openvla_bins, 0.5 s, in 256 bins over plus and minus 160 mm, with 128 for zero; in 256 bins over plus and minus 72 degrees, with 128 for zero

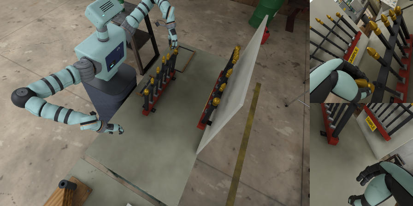R -222 167 924, -3 54 84, 99 -8 9, 32, tips 12 17 105, 20 62 105, 5 62 105. L 111 -378 1087, -5 53 85, -50 -75 44, 9, tips 13 -28 103, 20 -49 105, 5 -49 105. Base. Camera 1015, 4 -54 -84

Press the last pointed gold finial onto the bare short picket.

128 128 128 128 128 128 101 128 128 128 128 128 128 128 128 128 134 149 130 128 127 126 0 128 128 128 128 128 128 128 128 128 128 128 128
